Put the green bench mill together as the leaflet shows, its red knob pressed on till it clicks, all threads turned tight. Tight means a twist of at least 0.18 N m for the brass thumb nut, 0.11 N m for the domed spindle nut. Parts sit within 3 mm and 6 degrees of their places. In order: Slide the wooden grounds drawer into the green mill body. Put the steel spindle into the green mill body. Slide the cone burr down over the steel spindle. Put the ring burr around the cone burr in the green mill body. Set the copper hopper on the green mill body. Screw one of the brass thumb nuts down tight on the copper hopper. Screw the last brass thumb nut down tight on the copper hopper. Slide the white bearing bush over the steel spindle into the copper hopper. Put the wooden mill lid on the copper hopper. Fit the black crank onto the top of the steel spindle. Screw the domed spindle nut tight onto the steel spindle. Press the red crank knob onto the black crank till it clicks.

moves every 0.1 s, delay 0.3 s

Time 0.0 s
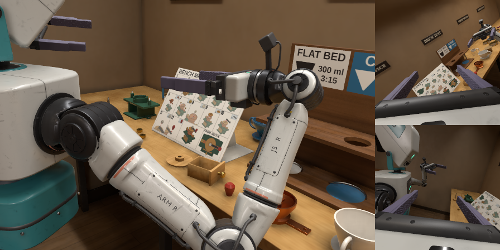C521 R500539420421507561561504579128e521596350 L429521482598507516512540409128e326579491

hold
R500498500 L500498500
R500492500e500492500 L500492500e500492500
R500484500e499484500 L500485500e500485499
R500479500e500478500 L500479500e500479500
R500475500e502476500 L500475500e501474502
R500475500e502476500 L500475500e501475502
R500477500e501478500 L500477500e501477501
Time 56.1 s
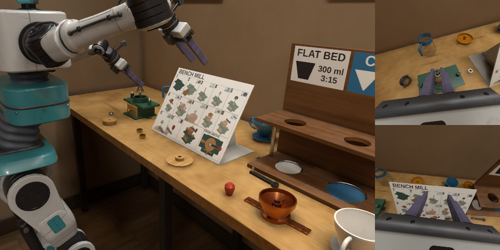C521 R513545533557570542559500419064e480502429 L447589618561570537551501414018e337563616

L500505500
L500505500
L500505500
L500505500
L500505500
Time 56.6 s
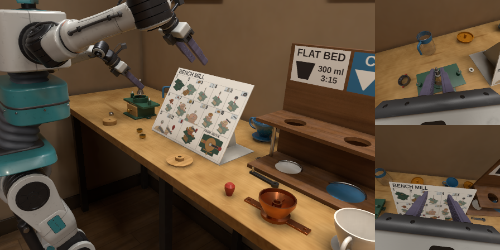C521 R513545533557570542559500419064e480502429 L447592618561570537551501414018e337564615

L500505500
L500505500
L500505500
L500506499
L500506499
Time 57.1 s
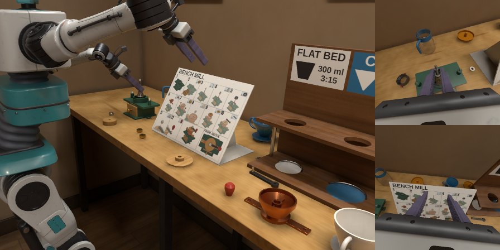C521 R513545533557570542559500419064e480502429 L447595618561571537551501414018e336565615

L500505500
L500505500
L500505500
L500504500
hold
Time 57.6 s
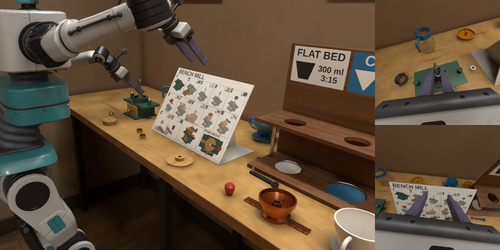C521 R513545533557570542559500419064e480502429 L447598618561571537551501414018e335566614

hold
L499501500500495500500
L499500501500491500500
L500500500500490501500
L500500501499490501516
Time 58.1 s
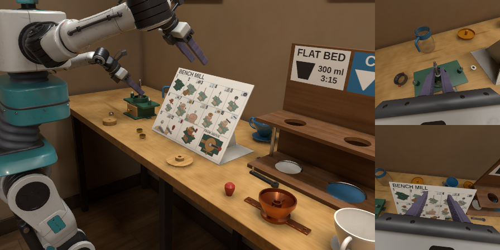C521 R513545533557570542559500419064e480502429 L447599618561570537552501415018e335567614

L500500501499494500500
L500500500500498500500
hold
hold
hold
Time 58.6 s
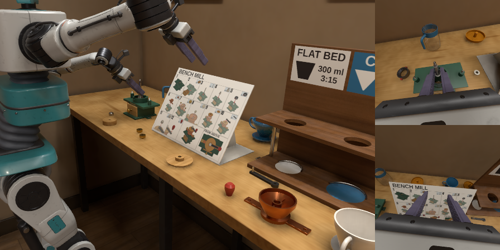C521 R513545533557570542559500419064e480502429 L446599619554571546564501424025e341570611

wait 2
L494488495
L486477492500501500540
L475481498500503500540
L464492507500506500540
L457504516500510500540
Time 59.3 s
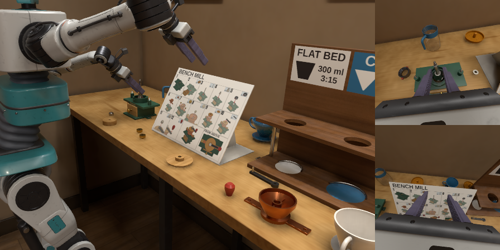C521 R513545533557570542559500419064e480502429 L445595617554571546564501423034e341569612

L454512523500512499528e421461503
L458517529500513499500e426451498
L465518535500514500500
L478518543499515500500
L492517549499514499500
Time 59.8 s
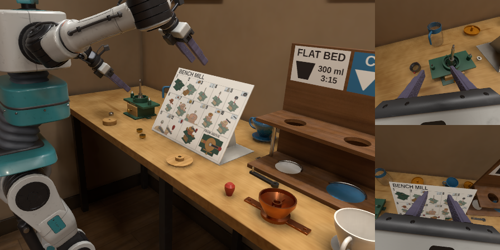C521 R513545533557570542559500420064e480502429 L423595625561570537551501414084e313557615

L504515553500513499500
L512515551501512499500
L515515544501511499500
L514516535501509500500
L514516520500505500500
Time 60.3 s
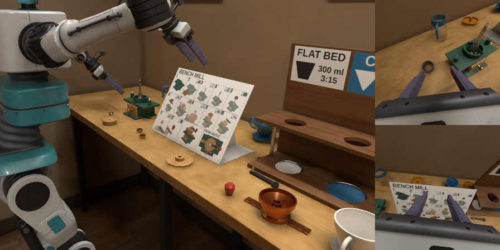C521 R513545533557570542559500419064e480502429 L417605650569570519527500404084e299544614

L513516507
L508511501
L503504500501500501500
hold
hold
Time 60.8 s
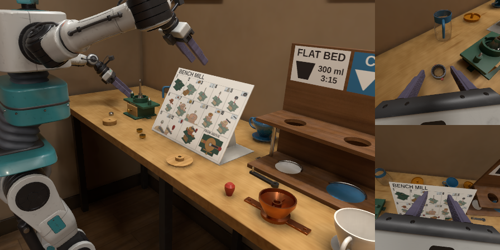C521 R513545533557570542559500419064e480502429 L424613663571569511516499401084e313554617

L507508500
L513515502
L514517502
L511515502
L506510501
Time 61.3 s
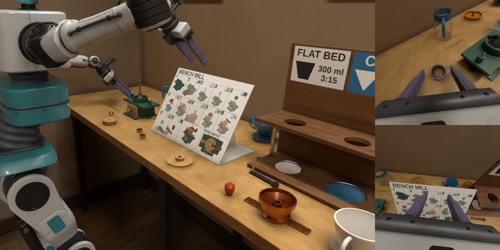C521 R513545533557570542559500419064e480502429 L427616663571570511516500401084e315556617

hold
L500500500
hold
L500500500500500500460
L500500500500500500460
L500500500500500500460
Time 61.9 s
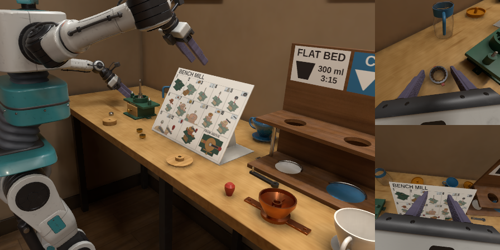C521 R513545533557570542559500419064e480502429 L431621664571570512516500401084e321560616

L500500500500500500460
L500500500500500500490
L500500500500500500490
L500500500500500500490
hold
hold
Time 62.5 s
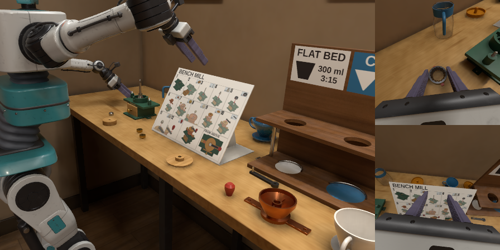C521 R513545533557570542559500419064e480502429 L431621664571570511516500401058e321560616

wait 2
L500486500
L501470498
L506457492
L510452485500499499500
L514450480
L516451476500499500500
L517453473500498500500
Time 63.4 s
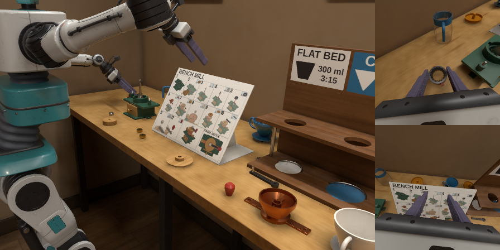C521 R513545533557570542559500419064e480502429 L432610663571570512516500401058e319555618

L517455471
L517457468500498500500
L516459465499496500500
L515463461499495499500
L512468458500494499500
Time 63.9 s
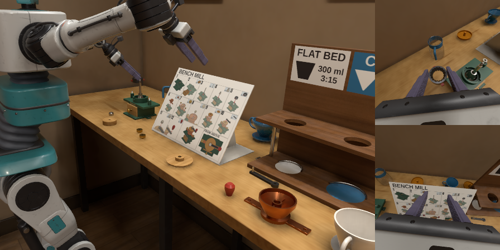C521 R513545533557570542559500419064e480502429 L440584649570570514519500402058e321548621

L508485454500491500500
L504504455499490500500
L502527469499493500500
L500545486499496500500
L499552495
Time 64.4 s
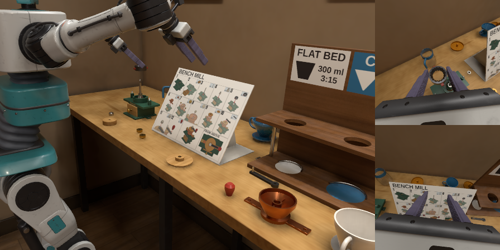C521 R513545533557570542559500419064e480502429 L447567627568570523531501405058e331546622

L499549499e490517493
L500539500e493511495
L500527500
L499513500
hold
